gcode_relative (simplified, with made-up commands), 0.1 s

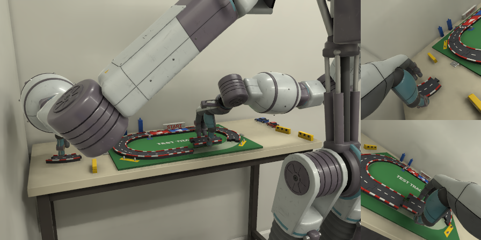R 424 143 50, 19 0 -98, 98 4 19, 47, tips 21 22 153, 29 89 155, 5 90 155. L 526 642 42, 2 -1 -100, -99 14 -2, 67, tips 21 -14 153, 29 -101 155, 6 -101 155. Base. Camera -653 627 418, 91 -33 -25, -34 -94 -1

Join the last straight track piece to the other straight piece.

T1 G91 G1 X-0.2 Y0.2 Z-0.7 A0.0 B0.0 C0.0 S32.3
T2 G91 G1 X0.0 Y0.0 Z0.0 A0.0 B0.0 C0.0 S67.0
